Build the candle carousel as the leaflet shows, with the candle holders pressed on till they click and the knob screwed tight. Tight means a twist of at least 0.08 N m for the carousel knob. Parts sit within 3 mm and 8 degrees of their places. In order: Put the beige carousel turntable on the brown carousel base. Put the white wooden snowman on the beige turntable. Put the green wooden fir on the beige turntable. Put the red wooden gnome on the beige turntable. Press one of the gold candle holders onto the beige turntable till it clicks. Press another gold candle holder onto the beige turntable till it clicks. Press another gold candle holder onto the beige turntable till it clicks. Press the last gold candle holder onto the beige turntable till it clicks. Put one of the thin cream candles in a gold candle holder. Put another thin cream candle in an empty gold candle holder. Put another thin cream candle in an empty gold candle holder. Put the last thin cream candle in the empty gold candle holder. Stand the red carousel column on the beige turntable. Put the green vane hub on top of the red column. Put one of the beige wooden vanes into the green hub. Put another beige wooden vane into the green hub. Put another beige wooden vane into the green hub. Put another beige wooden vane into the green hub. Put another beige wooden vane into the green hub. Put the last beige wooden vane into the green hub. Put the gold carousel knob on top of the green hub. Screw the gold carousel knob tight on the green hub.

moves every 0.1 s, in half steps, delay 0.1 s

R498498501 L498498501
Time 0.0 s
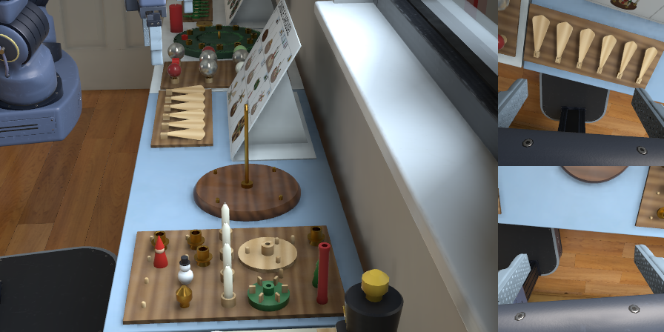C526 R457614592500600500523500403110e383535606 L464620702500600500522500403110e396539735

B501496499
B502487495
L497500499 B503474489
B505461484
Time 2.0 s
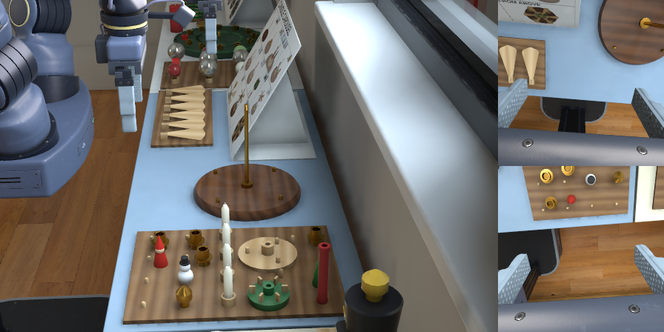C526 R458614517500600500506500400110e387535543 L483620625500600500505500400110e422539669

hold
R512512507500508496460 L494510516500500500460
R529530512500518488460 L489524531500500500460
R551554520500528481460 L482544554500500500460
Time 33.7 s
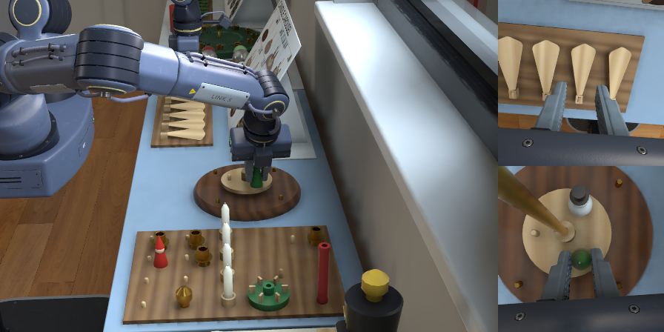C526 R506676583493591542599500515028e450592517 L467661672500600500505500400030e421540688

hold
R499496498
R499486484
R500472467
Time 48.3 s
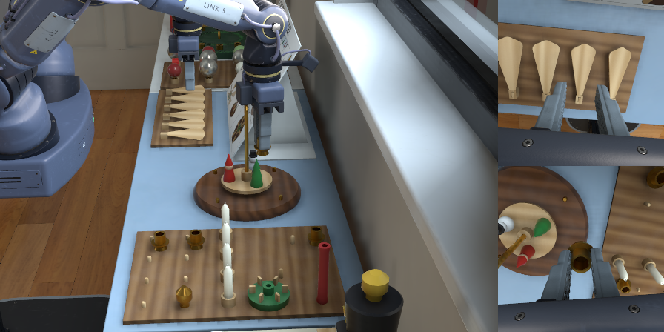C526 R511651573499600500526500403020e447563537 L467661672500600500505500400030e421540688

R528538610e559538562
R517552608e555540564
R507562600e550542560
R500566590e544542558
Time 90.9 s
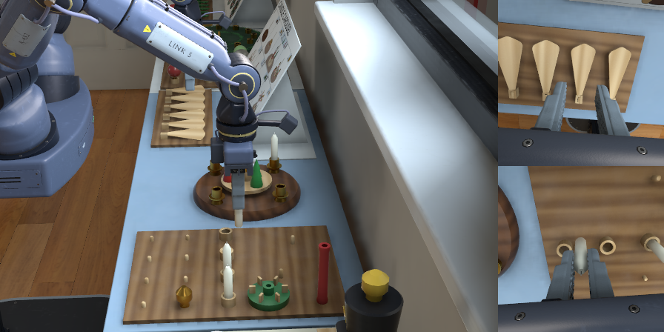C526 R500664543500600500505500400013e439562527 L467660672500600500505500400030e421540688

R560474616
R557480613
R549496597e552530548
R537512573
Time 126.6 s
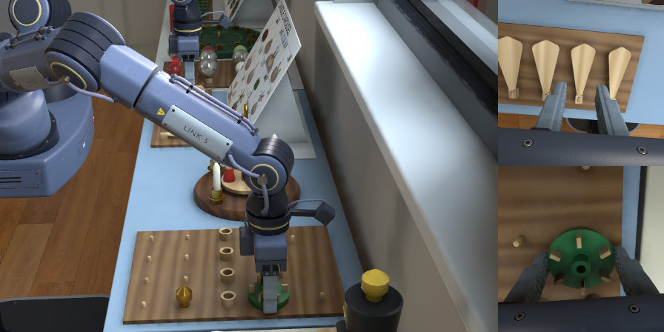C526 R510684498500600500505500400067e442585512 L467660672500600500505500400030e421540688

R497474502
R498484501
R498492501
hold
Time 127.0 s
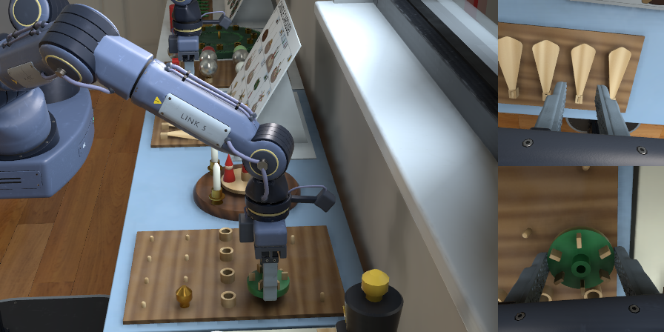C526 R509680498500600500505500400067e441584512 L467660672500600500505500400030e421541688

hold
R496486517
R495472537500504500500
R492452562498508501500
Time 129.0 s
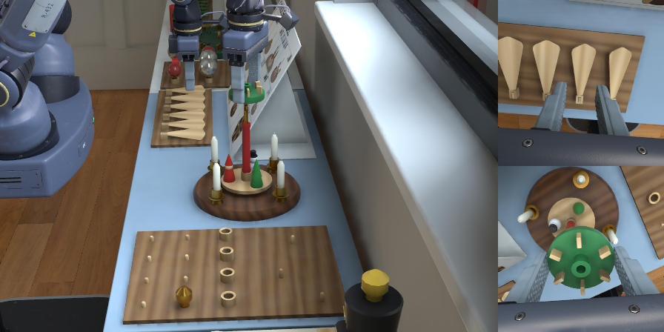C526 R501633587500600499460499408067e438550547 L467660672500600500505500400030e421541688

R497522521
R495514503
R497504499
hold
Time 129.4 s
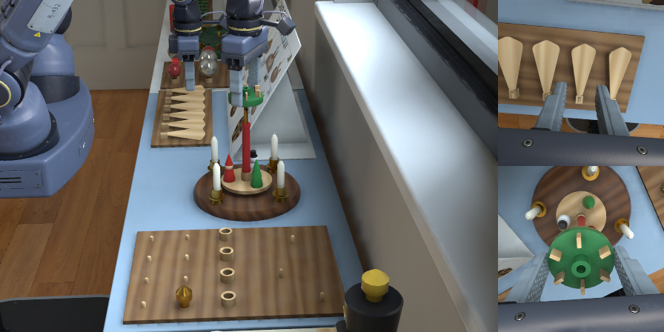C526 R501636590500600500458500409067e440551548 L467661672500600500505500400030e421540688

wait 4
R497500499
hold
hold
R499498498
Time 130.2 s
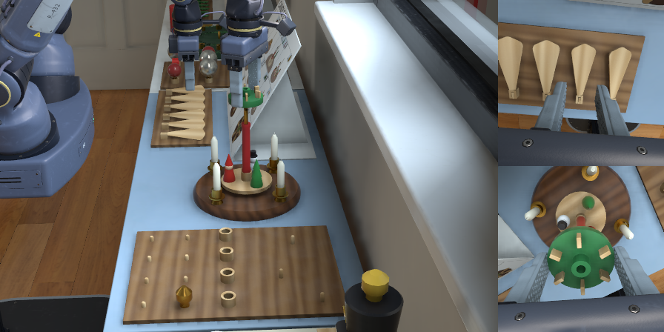C526 R501637589500600500458500409067e440551548 L467661672500600500505500400030e421541688

hold
R497500499
R497502499
R497508499
R498512501
R498520501
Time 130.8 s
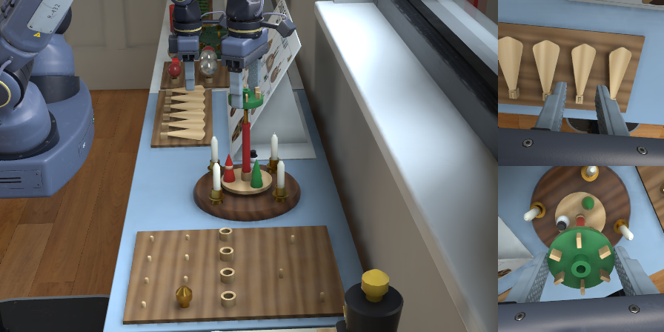C526 R501638589500600500458500409067e440551548 L467661672500600500505500400030e421541688

R500528500e515512493
R499534498
R497532499
R497526499
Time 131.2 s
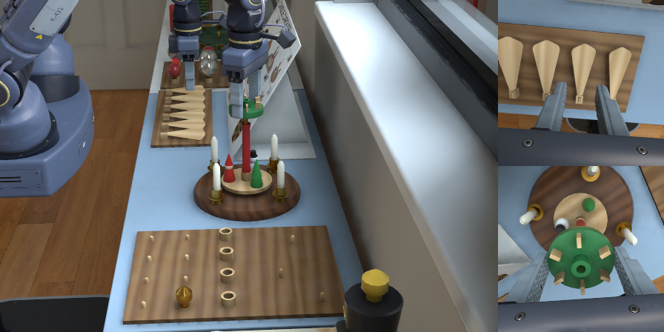C526 R501644589500600500458500409067e443553547 L467661672500600500505500400030e421540688

R497520499
R498514501
hold
hold
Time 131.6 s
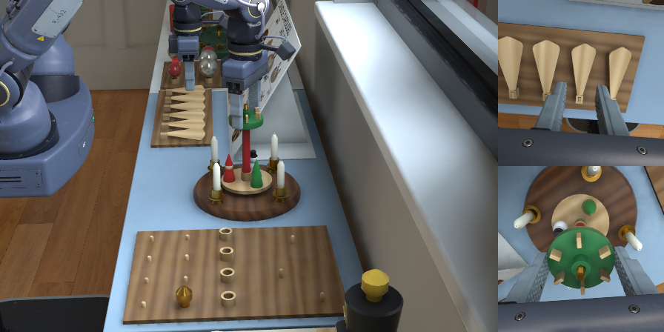C526 R501648589500600500458500409067e444554547 L467661672500600500505500400030e421540688

R497500499500500500517
hold
hold
hold
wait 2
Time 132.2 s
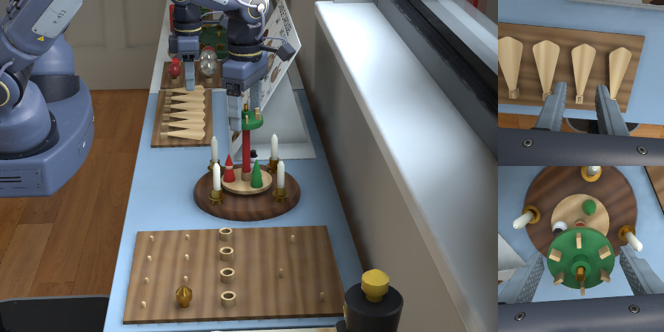C526 R501648589500600500458500409084e444554547 L467661672500600500505500400030e421540688

R498494501 L496500498
R497480499 L487510487
R495460496 L473524472
R488436481500498500500 L456540452
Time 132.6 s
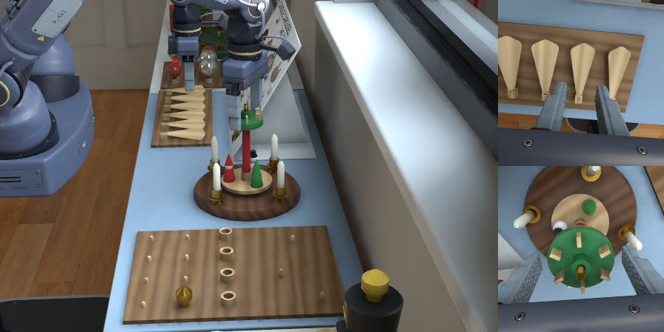C526 R500646589500600500458500409084e442553547 L466662670500600500505500400030e423541686

R476424463500496500460 L444552438
R458432434500494500460 L444558438
R444454412500492500460 L456556452
R437482400500490500500 L473546472
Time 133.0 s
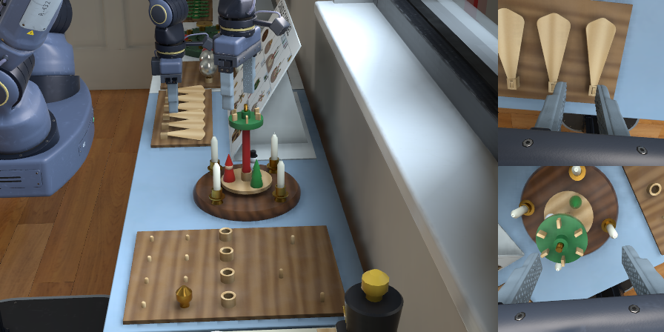C526 R494632579500600500461500408084e428545541 L456673659500600500505500400030e430543674

R435502397500490500463 L487532487
R435520397500492500500 L496516498
R436528399498492501500
R435534397498490501500
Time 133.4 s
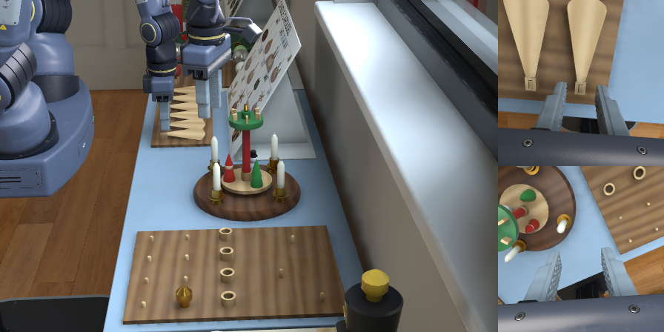C526 R481634558501600500467501405040e412541536 L453679656500600500505500400030e434546670

R435536397500490500500
R436536399500490500500
R435536397498488501500
R437536400498488501500
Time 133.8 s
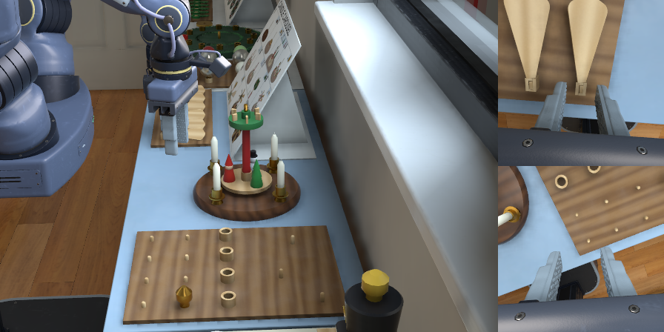C526 R468642536501600500475500403040e402539536 L453679656500600500505500400030e434546670

R437536400498488501500
R438536399500486500500
R436536399500482500500
R437536400498480501500
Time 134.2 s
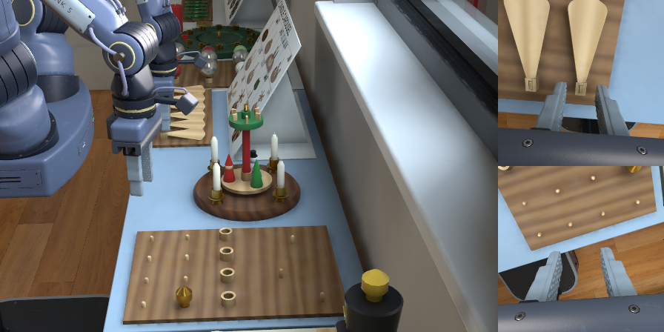C526 R455649515500600501484501401040e400539534 L453679656500600500505500400030e434546670

R440532405498476501500
R451526420500478500500e499516472
R460520438499482498500
R472514456497486499500
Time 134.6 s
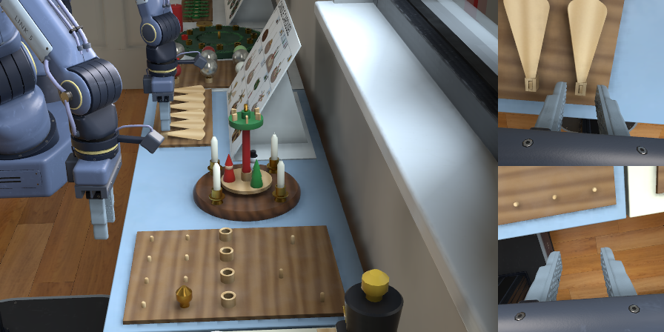C526 R444656497500600501499501400040e400542529 L453679656500600500505500400030e434546670

R481508474498490501500
R491502489
hold
R498498501
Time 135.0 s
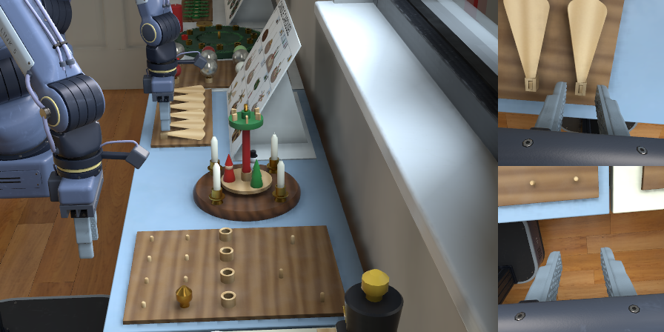C526 R441658492500600500505500400040e400543527 L453679656500600500505500400030e434546670

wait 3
R499498503
hold
R498498504
hold
hold
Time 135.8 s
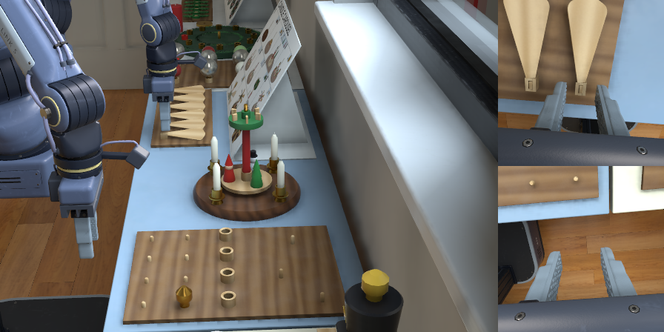C526 R441658492500600500505500400040e400543527 L453679656500600500505500400030e434546670

hold
L497514502
L497530502
L498534501
L498524501499500498500
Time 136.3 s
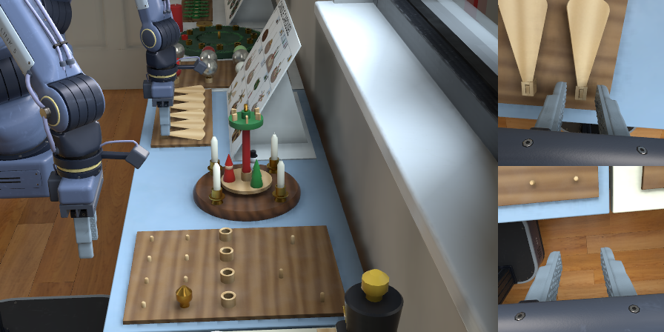C526 R441658492500600500505500400040e400543527 L453684656500600500505500400030e438549668

L498512501
hold
hold
L498498501500500500479
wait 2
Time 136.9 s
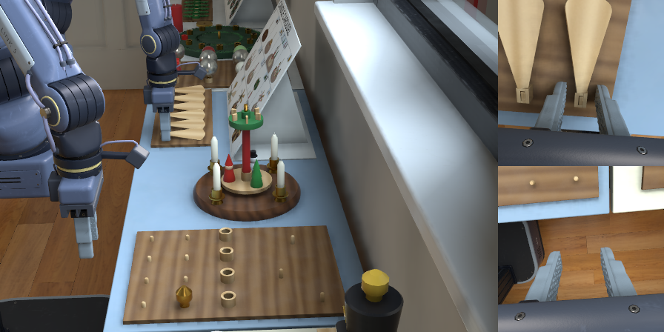C526 R441658492500600500505500400040e400543528 L453685656500600500505500400030e439550667

hold
hold
hold
L498496501
L499484503500500500497
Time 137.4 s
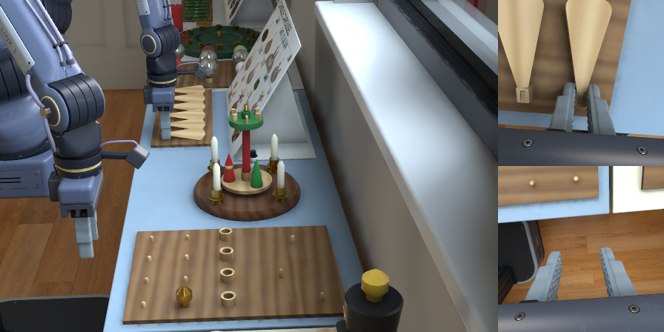C526 R441658492500600500505500400040e400543528 L453685656500600500505500400012e439550667

L498470501500500500497
L498468501500500500497
L497474502500500500497
L497486502500500500497
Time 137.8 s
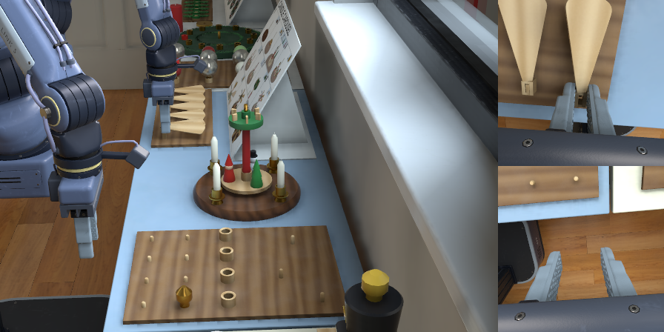C526 R441658492500600500505500400040e400543528 L453680656500600500505500400012e434546670

L498494501500500500497
L498498501500500500497
L499498503500500500497
L499500503500500500497
L499500503499500498497
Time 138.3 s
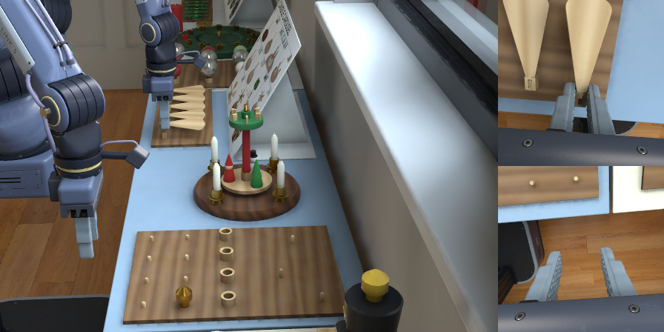C526 R441658492500600500505500400040e400543527 L453679656500600500505500400012e433546670

L498500501499500498497
L498498501500500500497
L498498501500500500497
L500498500500500500497
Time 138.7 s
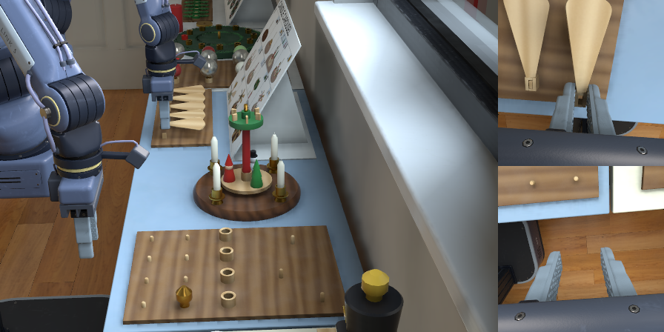C526 R441658492500600500505500400040e400543528 L453679656500600500505500400012e433546670

L510488489500496500497
L523474473500492500497
L539454454500488500505
L555436437500482500500
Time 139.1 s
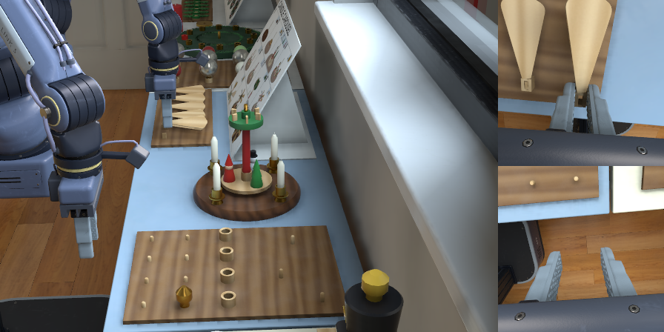C526 R441658492500600500505500400040e400543528 L457675652500600500509500400012e431544669

L564426426500478500500
L572422419497478499500
L573424418497478499500
L574426415500478500500
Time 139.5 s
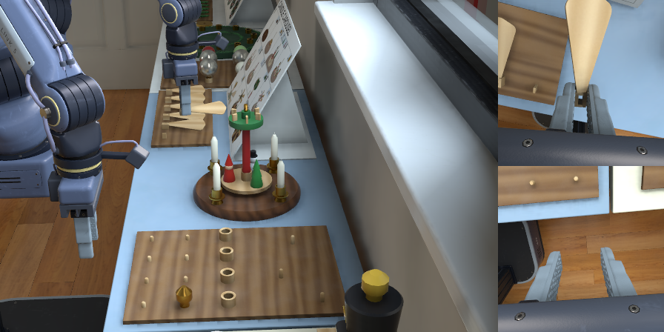C526 R441658492500600500505500400040e400543528 L471660636500600500524500403012e428543665

L574430415500478500500
L574432415500478500500
L575432412499478498500
L575434412499480498500
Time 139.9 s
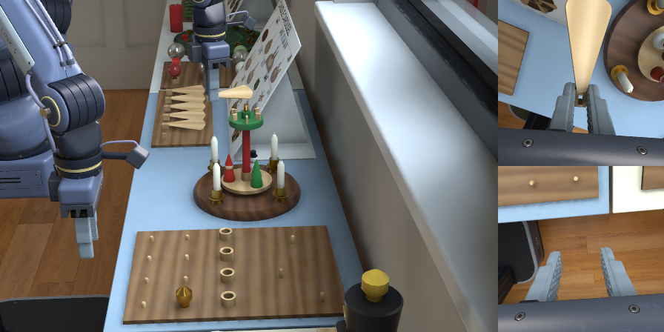C526 R441658492500600500505500400040e400543528 L487645618500600500539500408012e432547654

L575444412499480498500
L574456415499480498500
L563486427499484498500
L548510446499488498500
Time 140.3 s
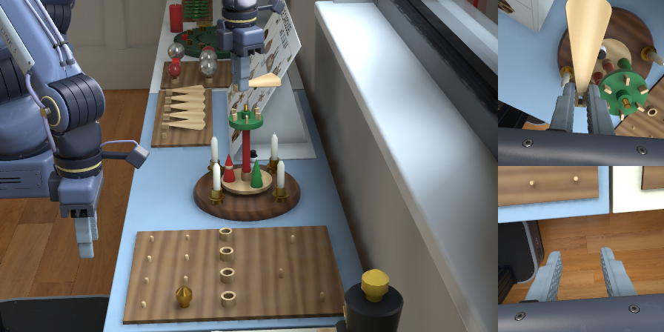C526 R441658492500600500505500400040e400543528 L502635600500600500552500415012e440559641

L528526470499492498500
L511526488
L502516499
hold
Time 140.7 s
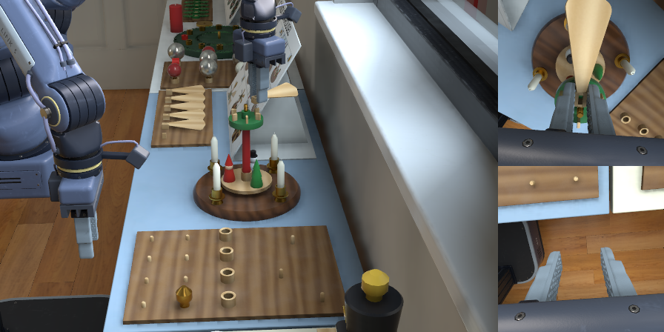C526 R441658492500600500505500400040e400543528 L507640594500600500556500417012e443565637

hold
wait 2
L498500501503500498500
L497502499504500495500
L497508499
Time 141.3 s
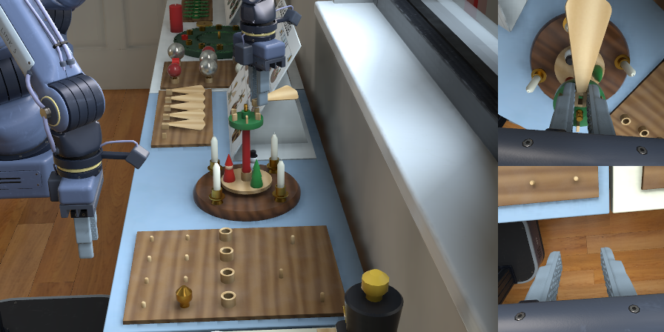C526 R441658492500600500505500400040e400543528 L507640594501600501556500417012e443565636

L498514501
L499520503
L498518504
L497510502
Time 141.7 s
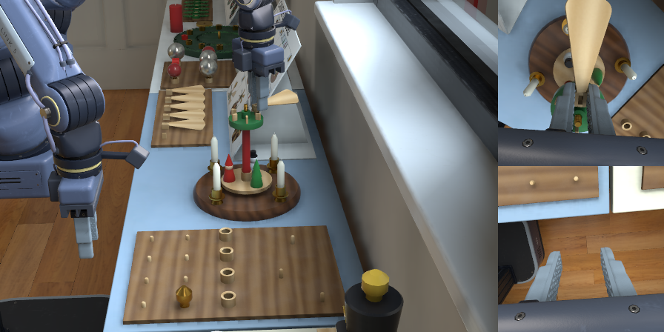C526 R441658492500600500505500400040e400543528 L507644594502600502556500417012e443566636

hold
hold
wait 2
L498498501500500500515
L498498501500500500505
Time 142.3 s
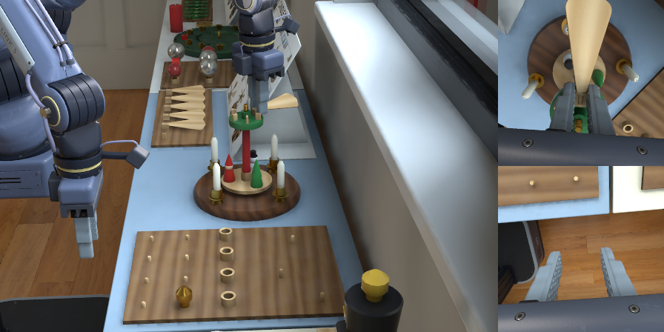C526 R441658492500600500505500400040e400543528 L507645594502600502556500417012e443566636

hold
hold
L498496504
L496480505
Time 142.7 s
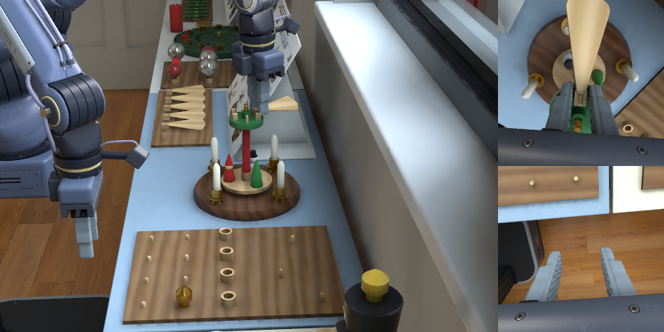C526 R441658492500600500505500400040e400543528 L507645593502600502556500417017e443566636

L492464510500502500500
L479454527500506500500
L463456550500508500513
R499496503 L445476573500512500500
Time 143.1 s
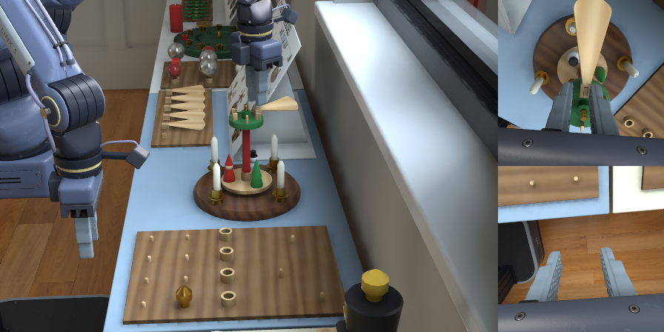C526 R441658492500600500505500400040e400543528 L505638597502600502554500416017e439558641

L434502590500514500500
L429524597500516500500
L429536597498516501500
L431544596499516503500
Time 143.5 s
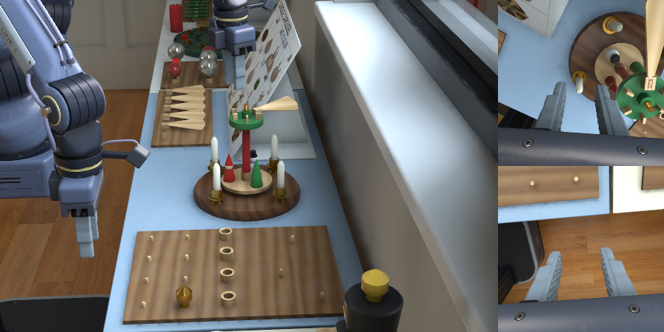C526 R441658492500600500505500400040e400543528 L491639615503600501545499410030e429545655

L431546593501516502500
L431548593501518502500
L430550594501518502500
L433552592499518503500
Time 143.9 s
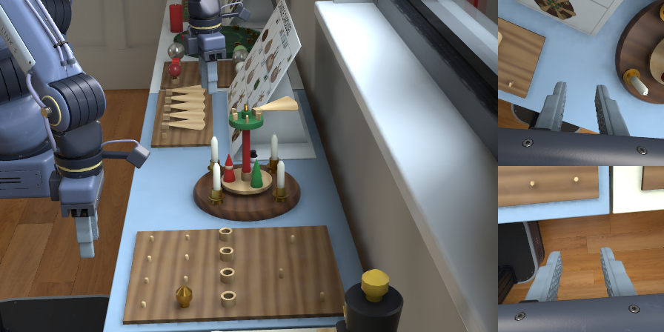C526 R441658492500600500505500400040e400543528 L478649635502600500533500406030e424540667

L435554591499518503500
L436558590501520502500
L437558587500520500500
L440562585500520500500
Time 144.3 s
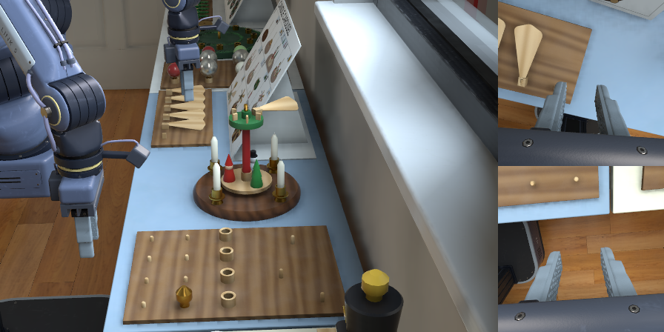C526 R441658492500600500505500400040e400543528 L464661653501600500520500402030e423540677

L444564580501520502500
L457558563501516502500
L467552545500510500500
L479540527500506500500
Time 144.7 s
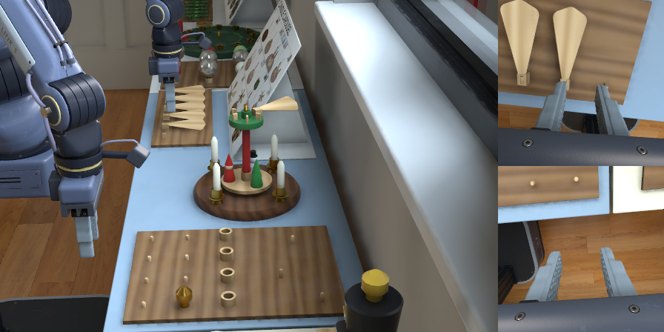C526 R441658492500600500505500400040e400543528 L455674668500600500507500400030e429543681

L488526515
L496512505
L498504501500500500500
hold
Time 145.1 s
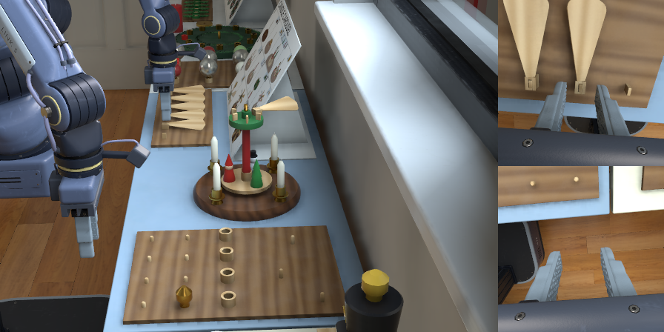C526 R441658492500600500505500400040e400543528 L453679670500600500505500400030e432546681

hold
L499514503
L499530503
L499532503
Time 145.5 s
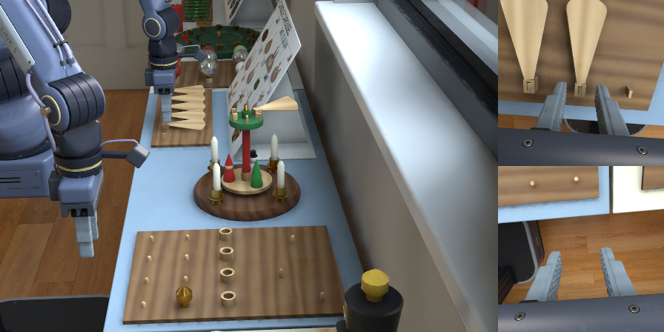C526 R441658492500600500505500400040e400543528 L453682671500600500505500400030e435548679

L498524501
L498514501
hold
hold
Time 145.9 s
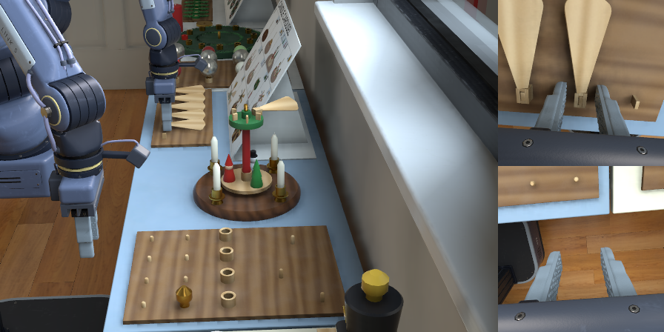C526 R441658492500600500505500400040e400543528 L453686671500600500505500400030e439550678

L498498501500500500479
hold
hold
hold
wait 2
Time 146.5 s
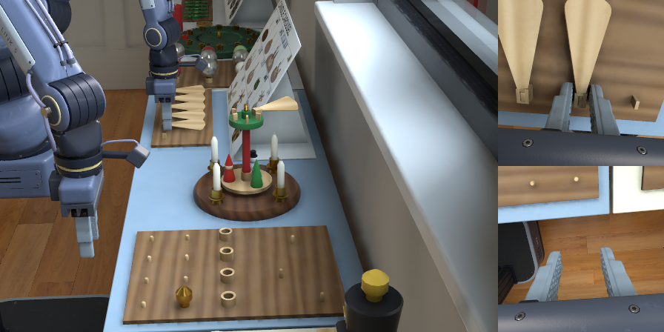C526 R441658492500600500505500400040e400543528 L453686671500600500505500400012e439550678

L498496501
L498484501500500500497
L498470501500500500497
L498468501500500500497
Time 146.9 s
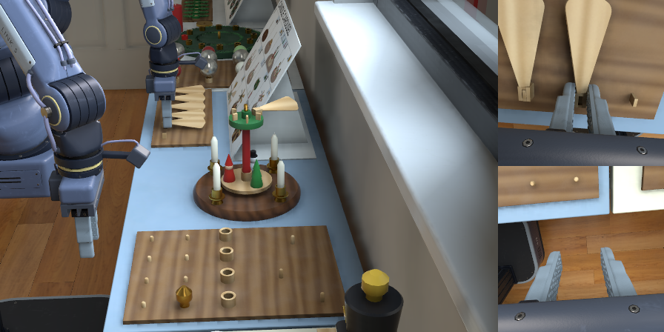C526 R441658492500600500505500400040e400543528 L453682671500600500505500400012e435548679

L498474501500500500497
L498486501500500500505
L497494502
hold
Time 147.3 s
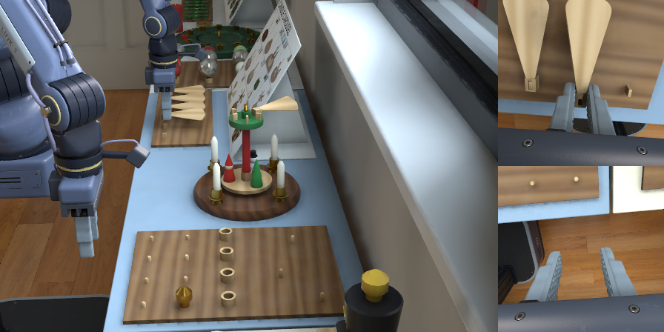C526 R441658492500600500505500400040e400543528 L453679671500600500505500400012e432546680

hold
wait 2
L506490487500510500500
L514478470500522500500
L524460444500538500500
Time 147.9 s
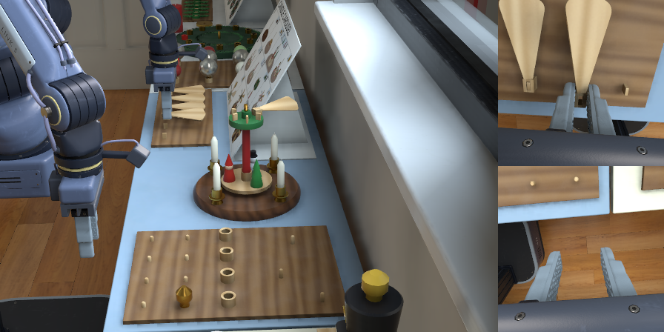C526 R441658492500600500505500400040e400543528 L454677668500600500498500400012e431545680

L534448426499552498500
L540438413499562498500
L543434407498566501500
L543432404498568501500
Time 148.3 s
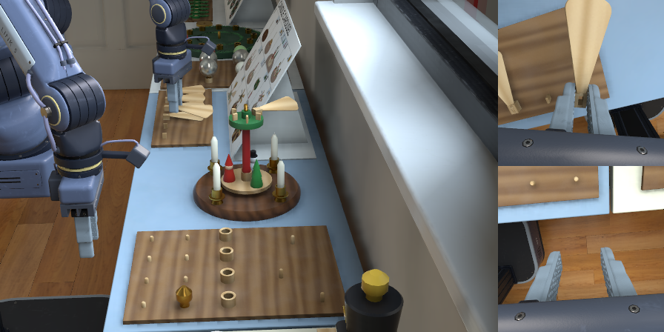C526 R441658492500600500505500400040e400543528 L462665650500600500457500410012e427542679

L543434404500570500500
L545436403500572500500
L545438403500574500500
L547440402498578501500
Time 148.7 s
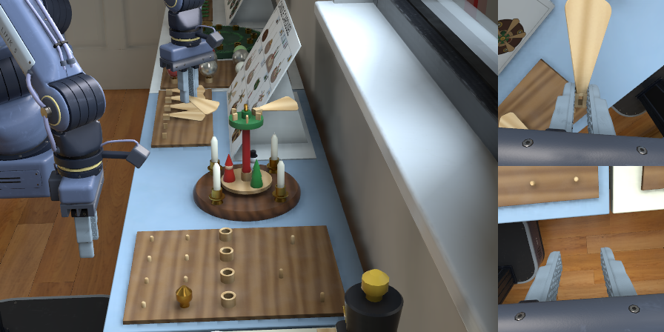C526 R441658492500600500505500400040e400543528 L472651630499600500418500443012e431544675

L547442402499584498500
L547448402499590498500
L546454404499592498500
L545462410500592500500
